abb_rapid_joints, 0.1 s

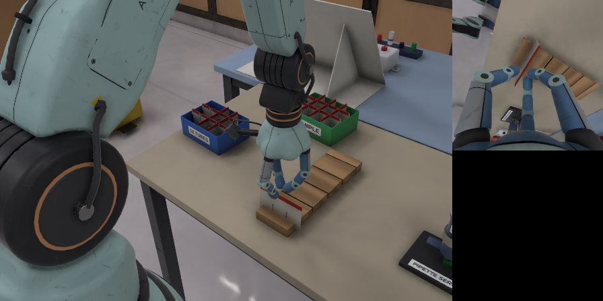R joints -6 35 122 -2 18 8, 398 41 90, 0 0 -100, 100 -1 0, 12, tips 0 -24 146, 8 4 147, -7 4 146. Torso joints 308. Camera -101 -343 644, 55 59 -60, 70 -72 -6
MoveAbsJ [-5.7,34.6,122.0,-2.2,17.9,8.1], vmax, fine, tool0;
g_MoveTo 11.7;
Set_thumb [0.0,-24.2,146.5];
Set_index [7.8,4.1,147.2];
Set_middle [-7.4,4.4,146.2];
Set_torso [307.9];

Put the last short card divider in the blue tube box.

MoveAbsJ [-5.6,36.2,121.5,-2.2,16.9,7.7], vmax, fine, tool0;
g_MoveTo 3.7;
Set_thumb [0.0,-19.2,146.5];
Set_index [3.8,2.1,146.2];
Set_middle [-4.4,2.5,146.2];
